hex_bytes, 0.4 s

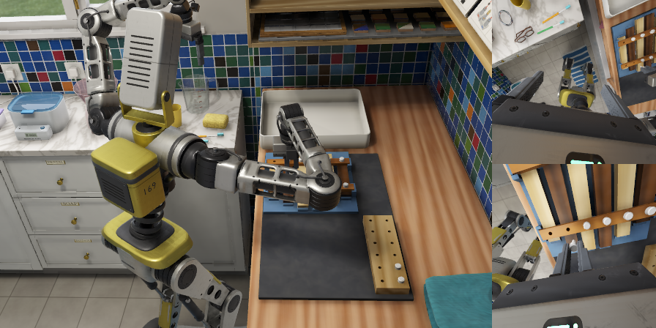R 87 1005 1284, 0 100 0, 100 0 -6, 14. L -228 705 1515, 0 100 0, 79 0 -62, 110. Base. Camera 1132, -3 60 80, 100 6 0

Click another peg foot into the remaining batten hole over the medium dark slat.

89F78E902800800800FFB800800800800800800000800800800
